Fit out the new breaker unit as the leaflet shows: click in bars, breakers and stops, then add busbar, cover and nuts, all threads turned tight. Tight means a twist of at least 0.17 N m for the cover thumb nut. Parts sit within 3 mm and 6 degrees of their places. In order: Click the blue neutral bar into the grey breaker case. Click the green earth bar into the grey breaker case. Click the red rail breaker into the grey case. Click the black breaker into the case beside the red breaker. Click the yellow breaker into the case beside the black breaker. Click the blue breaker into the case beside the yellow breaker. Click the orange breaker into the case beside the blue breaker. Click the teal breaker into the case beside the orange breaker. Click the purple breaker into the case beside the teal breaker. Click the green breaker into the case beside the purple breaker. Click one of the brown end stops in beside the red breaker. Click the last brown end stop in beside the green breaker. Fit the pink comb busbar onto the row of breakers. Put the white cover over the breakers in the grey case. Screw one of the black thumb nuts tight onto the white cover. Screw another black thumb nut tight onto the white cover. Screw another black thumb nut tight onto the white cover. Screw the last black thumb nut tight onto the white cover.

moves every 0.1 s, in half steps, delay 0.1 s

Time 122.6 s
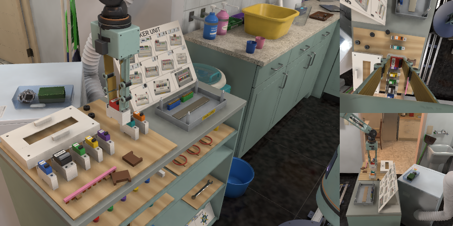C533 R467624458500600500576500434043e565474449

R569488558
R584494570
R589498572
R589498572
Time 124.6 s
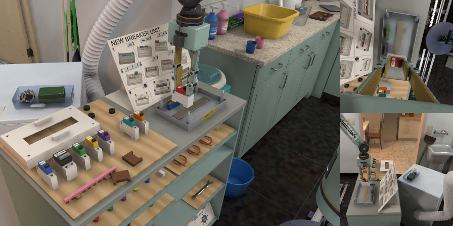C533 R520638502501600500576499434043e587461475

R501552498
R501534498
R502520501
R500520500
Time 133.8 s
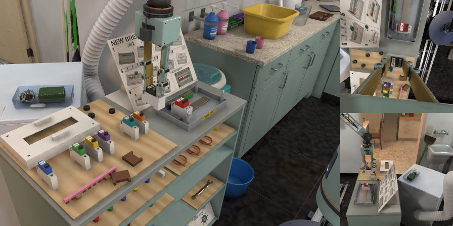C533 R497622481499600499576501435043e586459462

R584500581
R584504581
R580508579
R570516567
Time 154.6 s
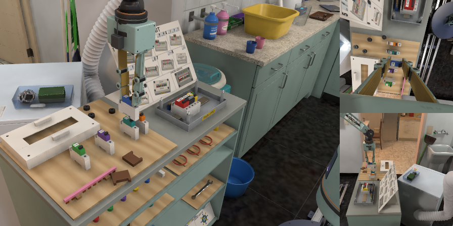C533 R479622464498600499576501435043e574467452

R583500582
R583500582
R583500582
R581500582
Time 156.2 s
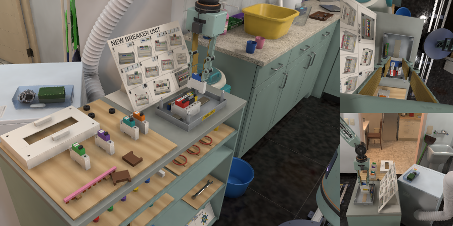C533 R535629519500600500576500434043e602454482

R500500500
hold
hold
hold
R498526499
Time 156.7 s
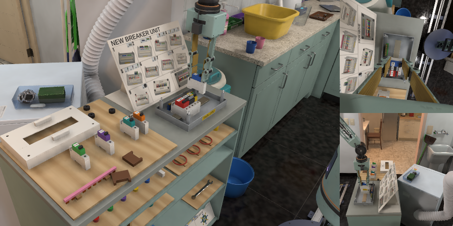C533 R535629519500600500576500435043e602454482

R498554499
R497570501
R500566500
R499552497
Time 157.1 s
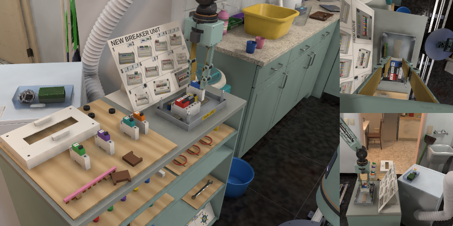C533 R535640519501600500576499435043e593461486

R498534495
R498520495
R499518497
R500522500
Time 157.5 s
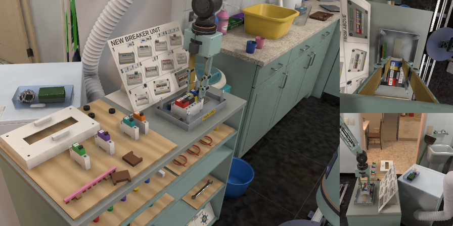C533 R534648518500600500576500435043e589464488

R500520500
R500520500
R500518500
R500510500
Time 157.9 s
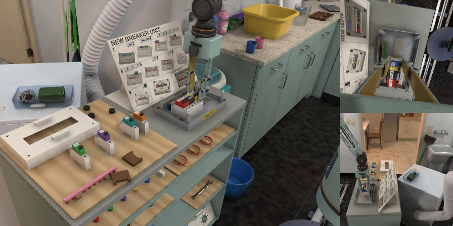C533 R534649518499600500576500435043e589464488

R500502500
R500500500
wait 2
R500500500500500500513
hold
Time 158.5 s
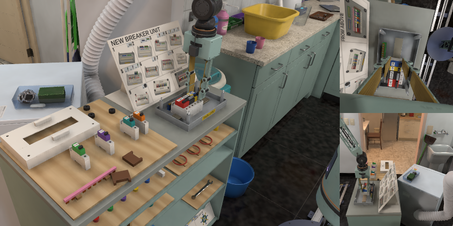C533 R534649518499600500576500435043e589464488

hold
hold
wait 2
R500492500
R500482500
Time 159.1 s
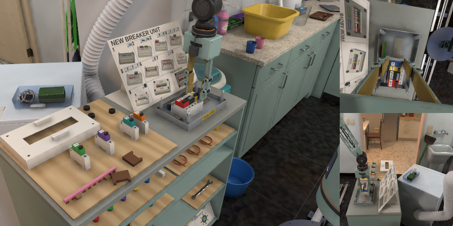C533 R534649518500600500576500435056e589464488

R497466497
R492458493500500500506
R477458481
R459468466
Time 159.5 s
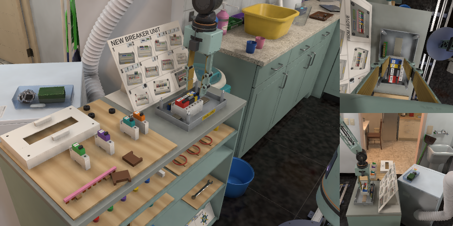C533 R533642518499600500576501435056e593461485

R437484450
R422494439
R415502434
R414502431
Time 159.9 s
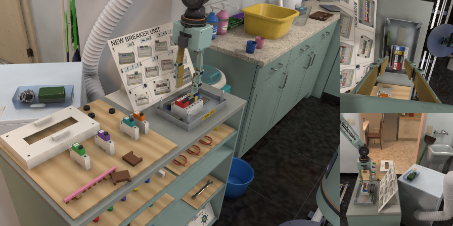C533 R518638506500600501576500434062e586462475

R414500431
R414502431
R412504431
R414504431
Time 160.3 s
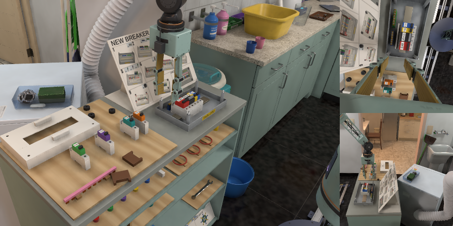C533 R500638491501600501576500434062e575468466

R423508437
R434512447
R454514463
R472512477
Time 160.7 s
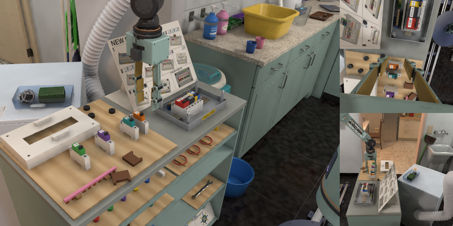C533 R485639479501600501576500435062e568473461

R488506492
hold
hold
hold
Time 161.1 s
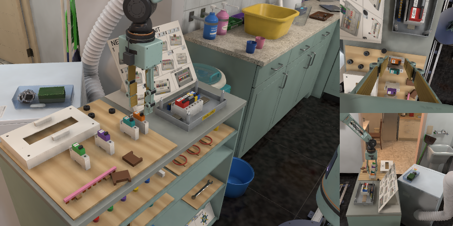C533 R481641476500600501576500435062e566475459

R500508500
R500514500
R500522500
R500526500
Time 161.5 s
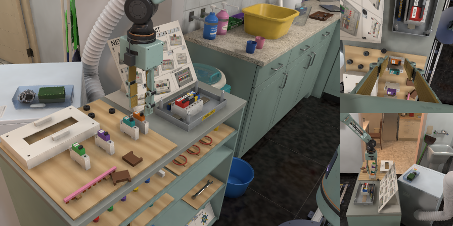C533 R481643476500600500576500435062e565477460

R500526500
R500522500
R500512500500500500500
R500506500
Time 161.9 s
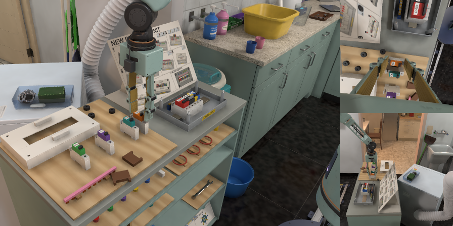C533 R481648476500600500576500435062e562479460

R500502500
R500500500500500500469
hold
hold
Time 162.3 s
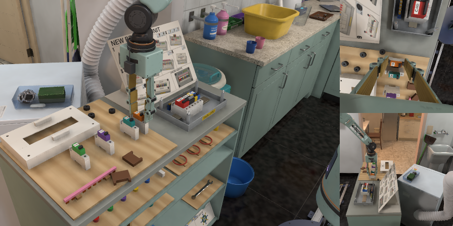C533 R481649476500600500576500435062e562479460

hold
hold
hold
hold
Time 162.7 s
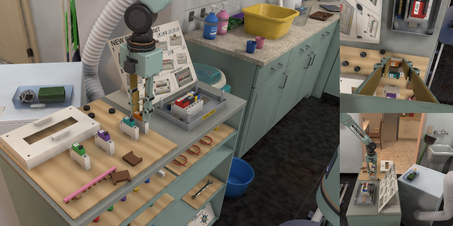C533 R481649476500600500576500435043e562479460

hold
R511492504
R528482512
R555462524
R579446534
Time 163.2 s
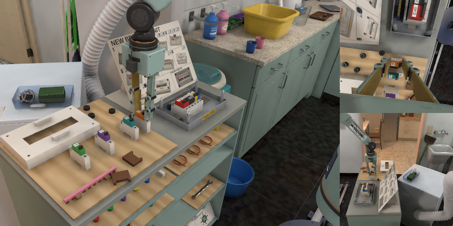C533 R486646477499600500576501435043e568474461

R595430544
R601426550
R602430555
R596438557
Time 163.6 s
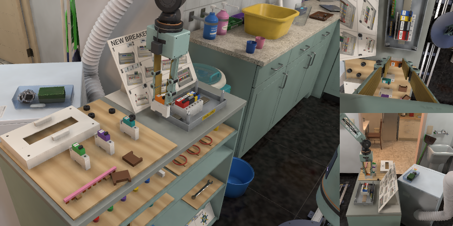C533 R506631487497600500576502435043e588458466

R587456560
R577472563
R565488568
R560496570
